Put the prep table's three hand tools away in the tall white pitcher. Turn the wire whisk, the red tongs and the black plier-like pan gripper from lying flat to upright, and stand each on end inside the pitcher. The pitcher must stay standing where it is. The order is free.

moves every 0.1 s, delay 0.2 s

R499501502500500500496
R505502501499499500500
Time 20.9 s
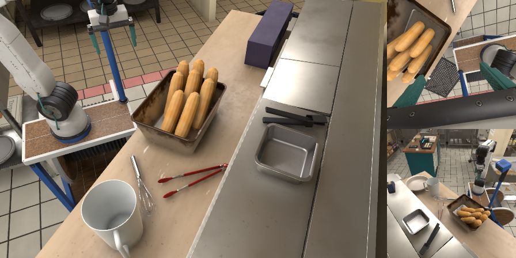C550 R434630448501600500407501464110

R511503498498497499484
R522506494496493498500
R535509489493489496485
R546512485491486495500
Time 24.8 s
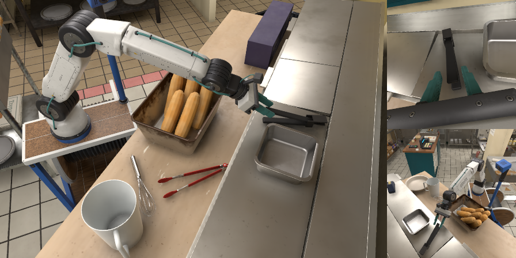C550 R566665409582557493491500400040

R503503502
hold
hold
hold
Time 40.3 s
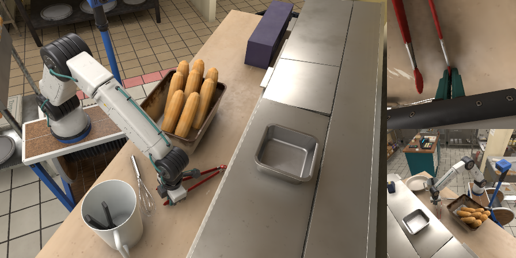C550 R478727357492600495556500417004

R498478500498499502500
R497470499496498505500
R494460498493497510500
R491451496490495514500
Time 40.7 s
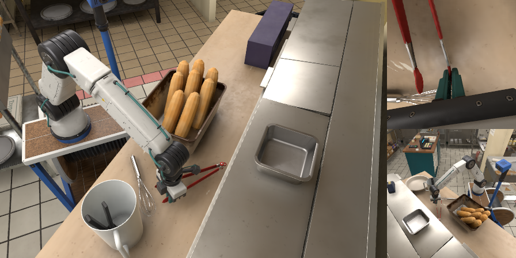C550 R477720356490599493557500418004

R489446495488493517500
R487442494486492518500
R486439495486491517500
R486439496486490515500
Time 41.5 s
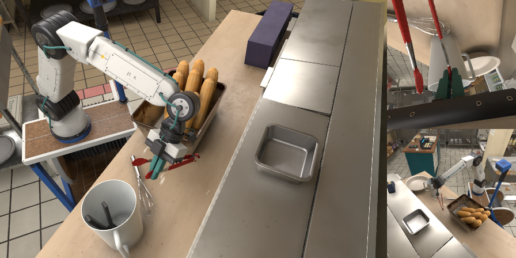C550 R467671351457575450576500435004

R485439497486488511500
R485439497486487510500
R484440497484487510500
R483442496483486510500
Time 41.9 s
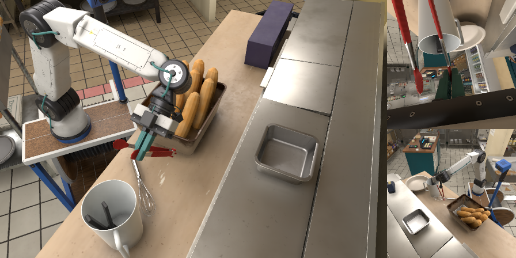C550 R461643348457554428587503450004

R482445495483485509500
R481450494482485508500
R481460492480486508500
R480469491479487508500
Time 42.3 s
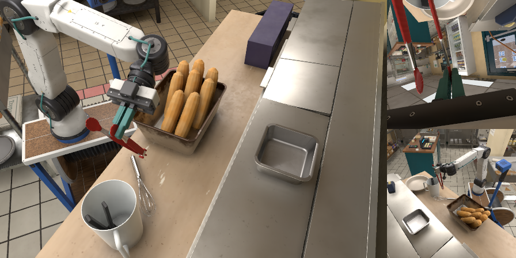C550 R453617345469527409595505469004

R482481492481488506500
R484492493484490504500
R489499495488493503500
R494501497493496502500
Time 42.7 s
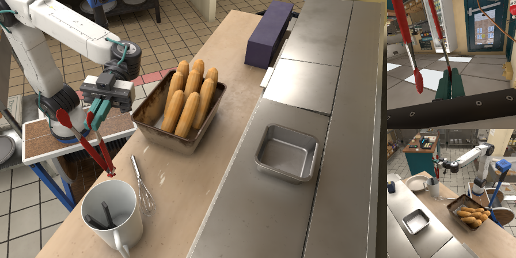C550 R445606340487496401599508486004

R497501500497499501500
hold
hold
hold
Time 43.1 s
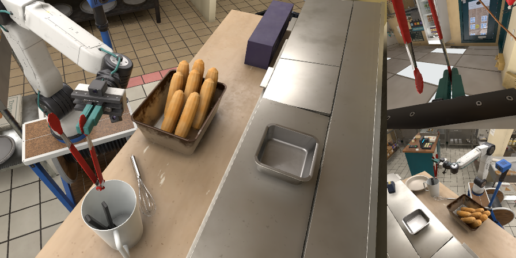C550 R442606339492486401599509491004

R501506502
R502514502
R503526502499500501500
R502536502
R502544501
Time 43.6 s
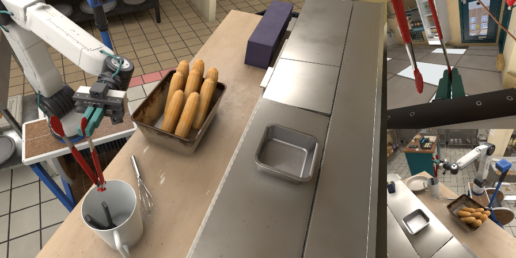C550 R442609339492486401599509491004

R501548501
R501551501
R500550502
R500548502
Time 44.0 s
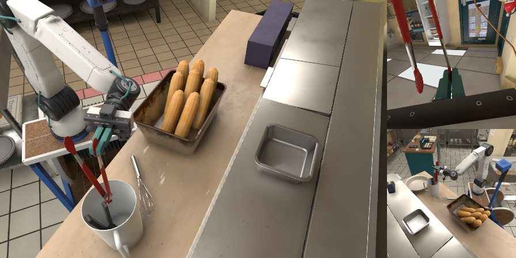C550 R443628338492485401599509491004

R500546501
R500539501
R500531501
R500525502
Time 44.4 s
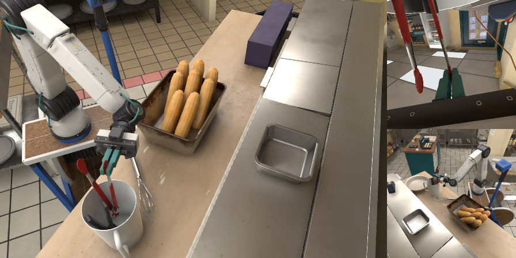C550 R443650338492485401599509491004

R500520502
R500513501
R500508501
R500504502
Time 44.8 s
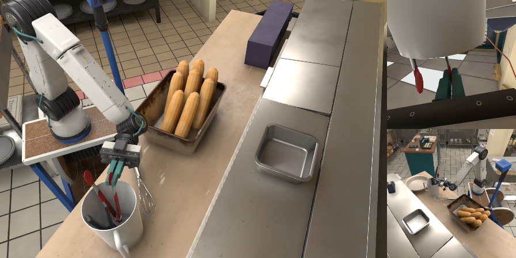C550 R443662338492486401599509491004

hold
hold
hold
R500500502500500500518
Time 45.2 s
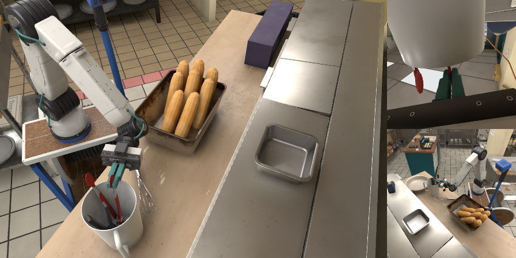C550 R443664338492486401599509491004

hold
hold
hold
hold
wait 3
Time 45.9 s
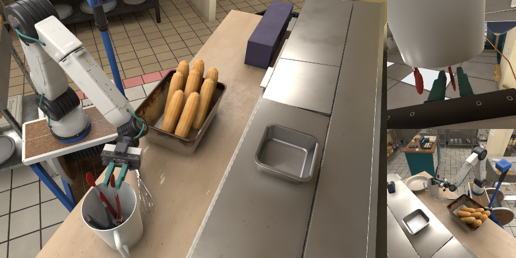C550 R443664338492486401599509491022

hold
R501500506
R501500513500500500504
R502500521503499499500
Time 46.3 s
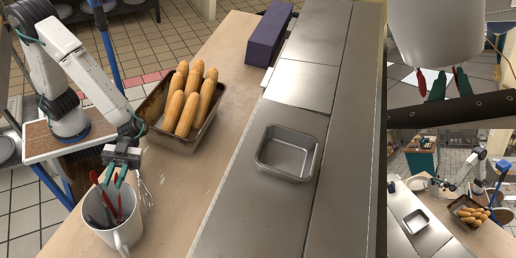C550 R443664338492486401599509491022

R502502527506499499500
R501506530511499499500
R501512530517498499505
R500515528521497499500
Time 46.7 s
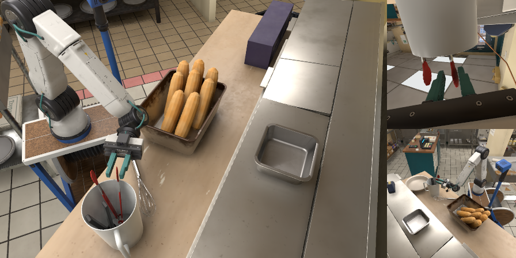C550 R444665348493493401599509492026

R500518527524496499504
R499521527525495499500
R499523527525494500507
R499524526525494501500
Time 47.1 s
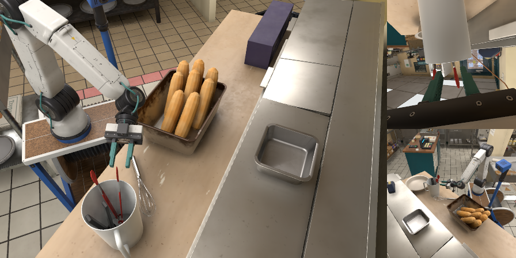C550 R443672360498526403600509501035

R498525527525493501500
R498527528525493501500
R498528529525493502500
R498530530525493503500
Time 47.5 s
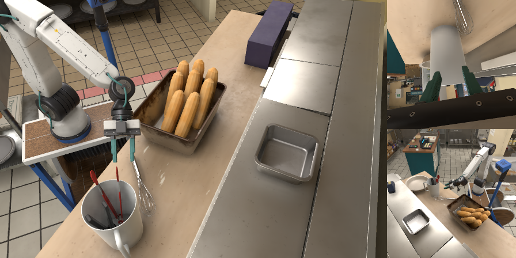C550 R442683371506560420599508514042

R497530530525493503500
R497531530525493504500
R497531531524493504500
R498528529522494504500
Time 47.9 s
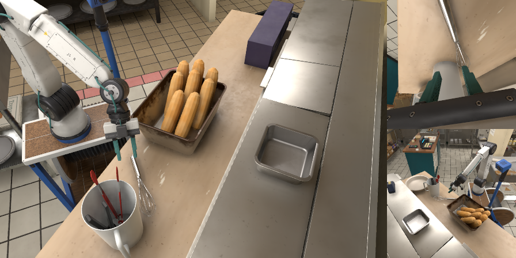C550 R441696383510586449596505527042

R498523526519495504500
R499517519514496503500
R499510513509498501500
R499504507
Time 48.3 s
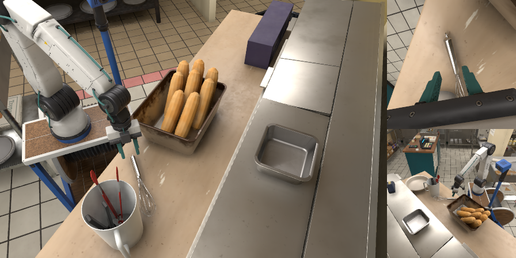C550 R440708394507597479593501536042

hold
R500501502
hold
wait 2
R501505501
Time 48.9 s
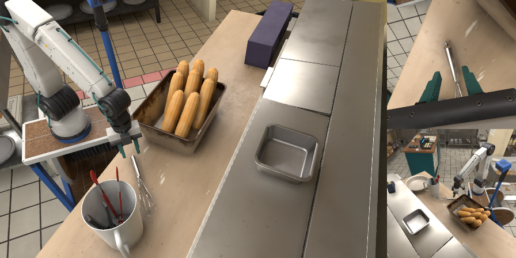C550 R440709396507598484593499537042

R502513500500500501500
R503522499
R503528498
R502529497
R502525498
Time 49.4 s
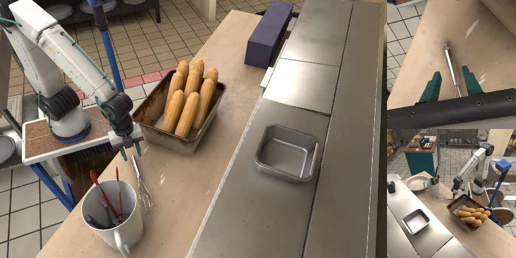C550 R441715396506599484593500537042

R501517499
R501509500500500500460
R500504501500500500460
R500501502499500500460
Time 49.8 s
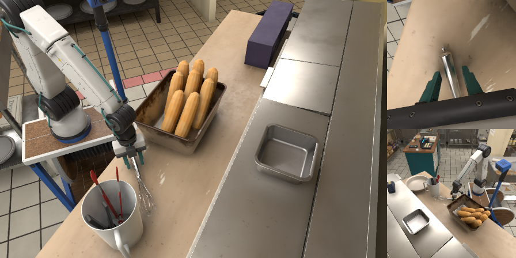C550 R441726394506599484593500537042

hold
hold
R501500501500500500480
hold
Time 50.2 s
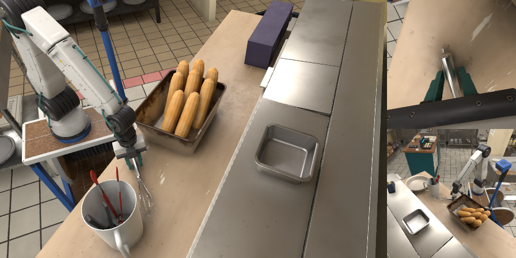C550 R441727394506598484593500537020

hold
hold
R500495502
R500488503
R504478505502502500500
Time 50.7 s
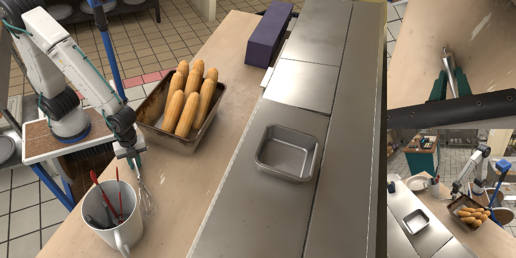C550 R442727394506598484593500537019

R509469508504504500500
R516459511506508499500
R522452514508512499500
R527449515510514499500
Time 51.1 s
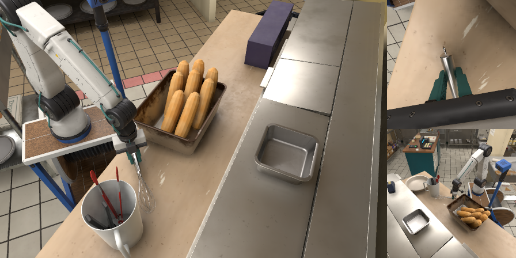C550 R443717395506599487594499534019

R531449515512516498500
R533448514512518497500
R532449512511519496500
R532449510511521495500
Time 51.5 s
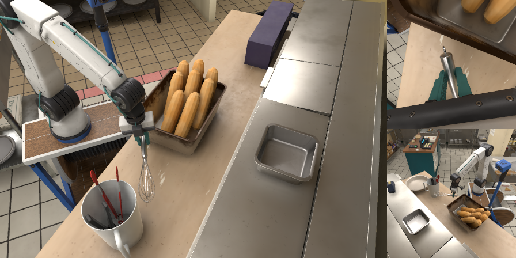C550 R455695401507600500599493513019

R533449507511522494500
R532452504510523493500
R529455501508524493500
R527458498507525493500
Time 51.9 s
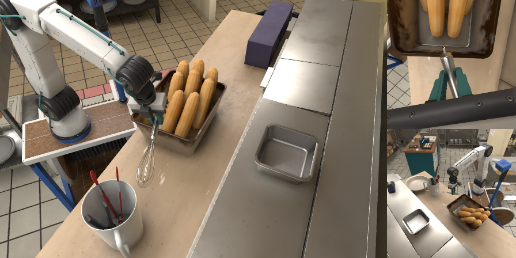C550 R469671405516598514597487479019

R525461495506526492500
R522466491505526492500
R519469489504526492500
R517473487503526492500
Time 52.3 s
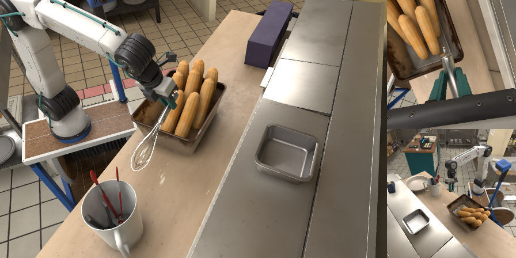C550 R482652404533593516580482442019

R514475485502526493500
R512478482501526493500
R510480481501527493500
R506482479500527493500
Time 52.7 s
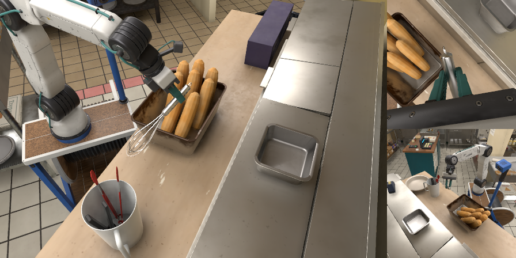C550 R489639397548588505548479415019

R504485478500527493500
R502487477499527493500
R500489476499526493500
R498490475498526493500
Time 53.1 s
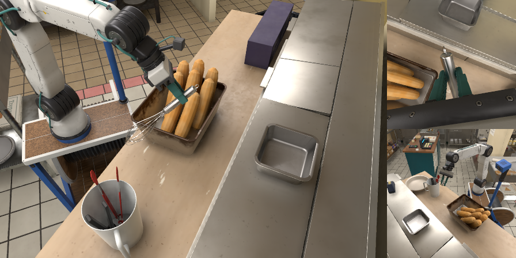C550 R493631387555582484507477403019

R495491474498527493500
R493492474497527493500
R491493473496526493500
R490495473495526493500
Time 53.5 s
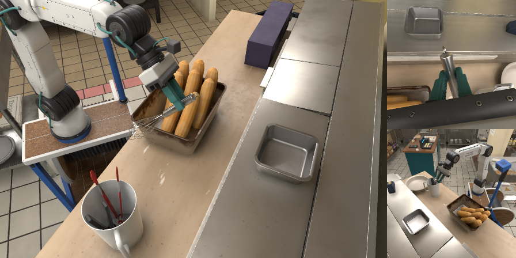C550 R492626375552576460465477409019

R488495473495527493500
R486495473494526493500
R483495473492526493500
R481495473490526493500
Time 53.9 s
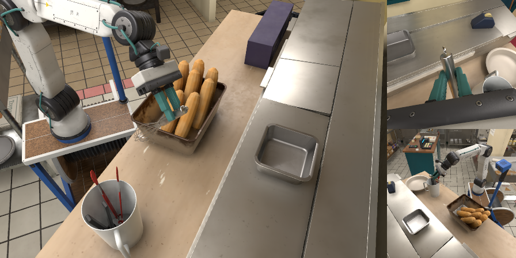C550 R488623361539567437430478433019

R480496474489525494500
R478495475488525495500
R477494476487525496500
R476494477486524497500
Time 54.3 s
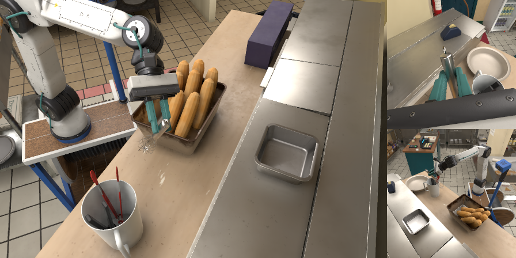C550 R480621348517554417408480468019

R474493479485523498500
R473491481483522500500
R473491482483522501500
R474491486484519502500
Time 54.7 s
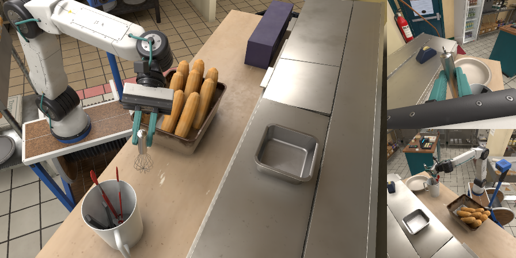C550 R469617337488534407402483507019

R478492489486516504500
R484493494490512503500
R491497497494507502500
R495497501497503501500
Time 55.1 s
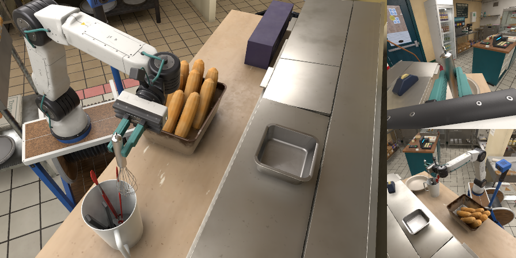C550 R458613329461511409409486538019

hold
hold
hold
hold
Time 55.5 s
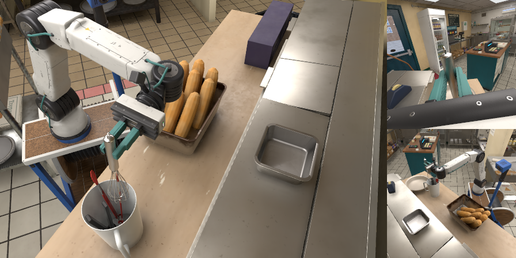C550 R456612328454505411411487545019

R499506502
R499514502
R499526502
R498537503
R498545502
R498549502
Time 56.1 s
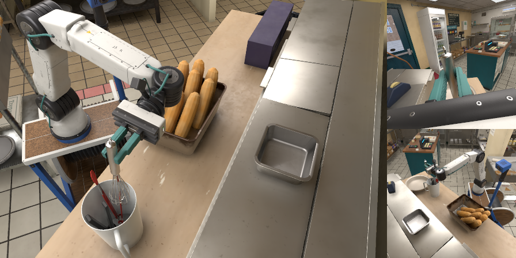C550 R456618328455505411411487544019

R498550502
R498550502
R498549502
R497546502
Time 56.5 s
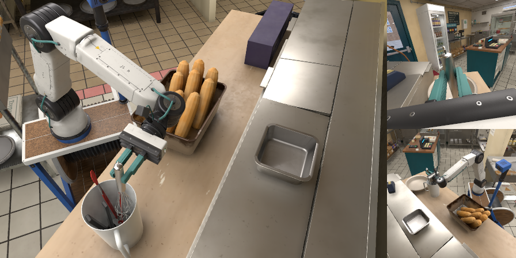C550 R455639328455505411411487544019

R498539502
R499532502
R499526502
R499520502
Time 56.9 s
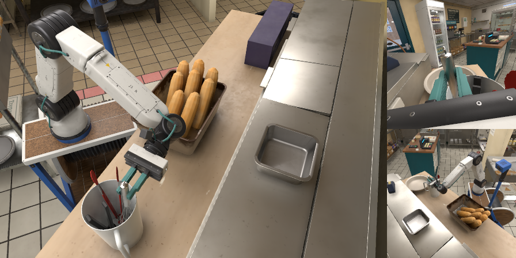C550 R454659328455505411411487544019

R499514502
R499508502
R499503501
R500503501
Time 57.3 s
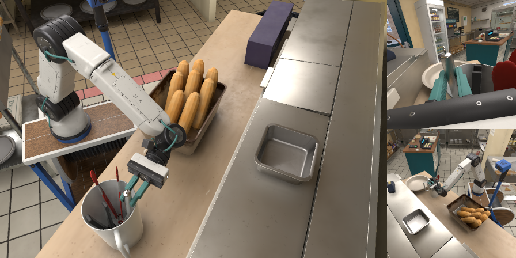C550 R454669328455505411411487544019

hold
hold
R499500501
hold
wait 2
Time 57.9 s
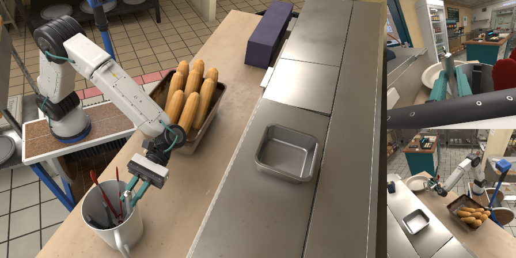C550 R454669328455505411411487544019

R499500501
hold
hold
hold
R500500502500500500523
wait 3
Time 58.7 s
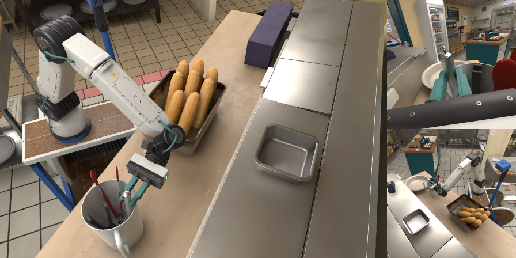C550 R453669328455505411411487544019

hold
hold
hold
R501500504
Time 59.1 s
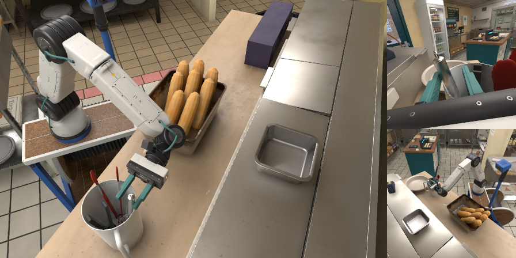C550 R453669328455505411411487544042

R504501509
R508498516
R511494522
R513488527
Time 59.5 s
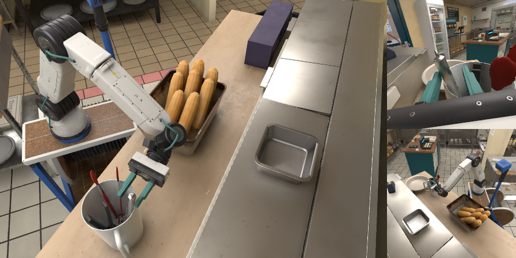C550 R455669330455505411411487544042

R514483528
R513480528
R513478526
R511480522
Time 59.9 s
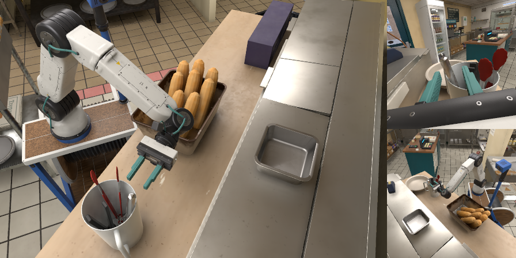C550 R460663342455505411411487544042

R507487515
R503494508
R501497504
hold
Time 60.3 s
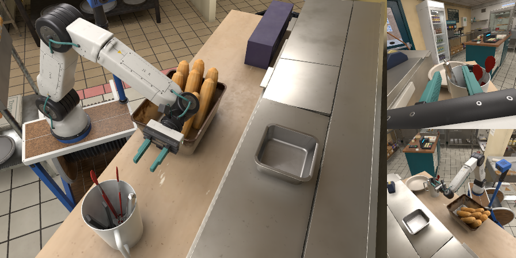C550 R464656349455506411411487544042

hold
hold
hold
hold
